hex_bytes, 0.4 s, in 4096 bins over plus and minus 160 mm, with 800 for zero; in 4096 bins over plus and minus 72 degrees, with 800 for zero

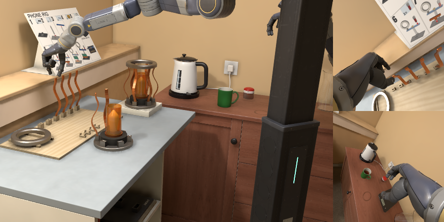R 520 255 1936, -9 98 18, -43 -20 88, 46, tips 15 16 124, 23 77 125, 6 77 125, -10 41 66, -21 39 59. L -448 413 1667, -5 100 2, 93 5 -36, 15, tips 15 -26 124, 15 -68 125, 7 -43 74, -10 -40 66, -22 -39 59. Base. Camera 637, 1 32 95, 100 -4 0

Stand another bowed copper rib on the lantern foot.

800800800800800800845800800800800800800800800800800800800800800800800808868800800800E487FE7BE803801833800800800800800800800800800800800800800
